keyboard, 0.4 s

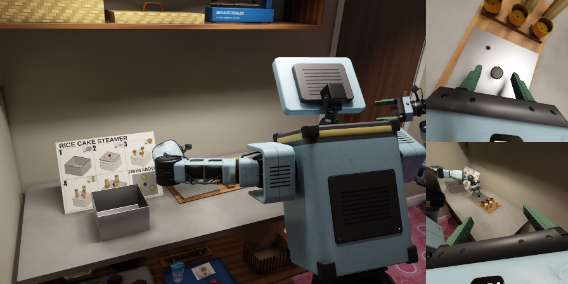R 709 406 1383, -90 25 35, 26 -34 90, 110. L -71 783 1453, 44 82 37, 64 0 -77, 64. Base. Camera 1642, 1 38 92, 100 -4 0

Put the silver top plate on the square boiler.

L> d6 f17 w5 x8
